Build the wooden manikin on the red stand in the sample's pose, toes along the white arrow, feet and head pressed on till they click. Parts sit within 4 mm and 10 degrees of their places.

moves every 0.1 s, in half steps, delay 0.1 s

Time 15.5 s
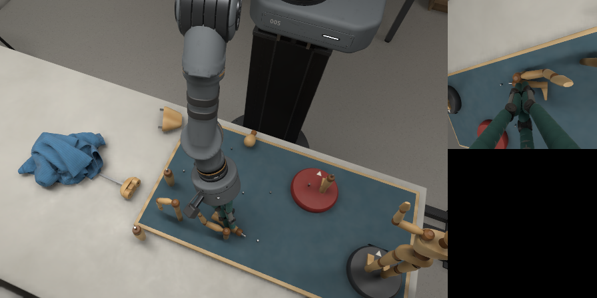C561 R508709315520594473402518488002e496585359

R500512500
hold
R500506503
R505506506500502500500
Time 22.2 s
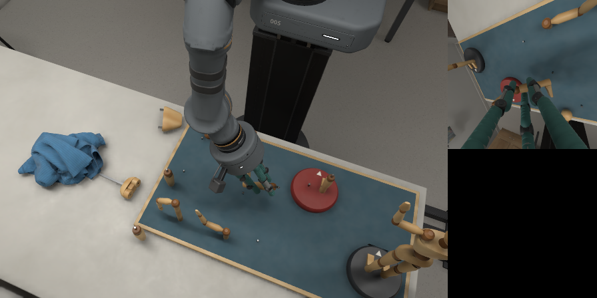C561 R530688332548587488413545479029e497566354

R572478524482498444500
R567482521481506446500
R561486519481512448500
R554492518482518451500
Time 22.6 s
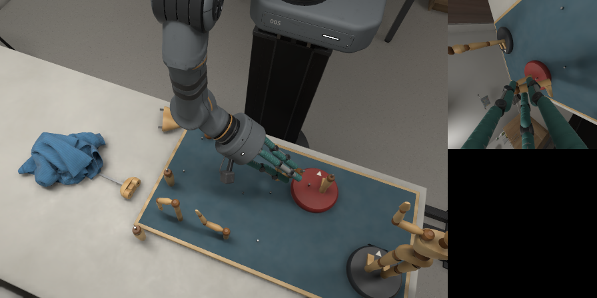C561 R546682337578559480438572470029e488580356

R546500515483522457500
R540510513482524464500
R532518511482524471500
R521526508483522480500
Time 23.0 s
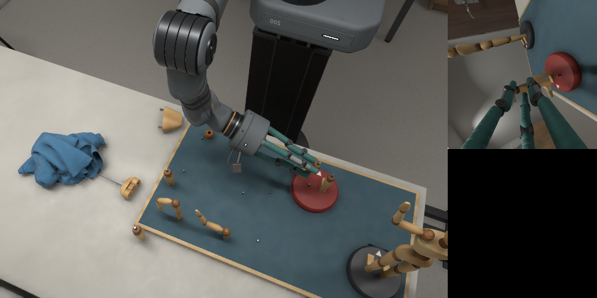C561 R556682341588528462459585468029e487604356

R514530505484518488500
R506532502492512494500
R502530501
R500520500500500500500
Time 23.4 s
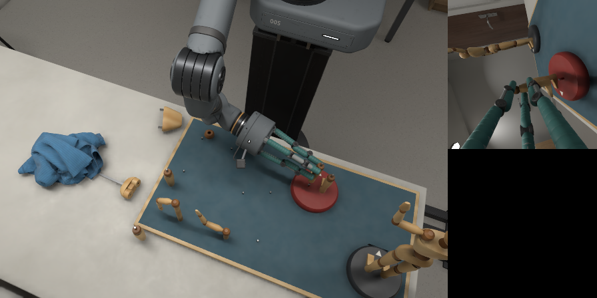C561 R559688342584514448464586464029e491623359

R500512500
R500506500
hold
hold
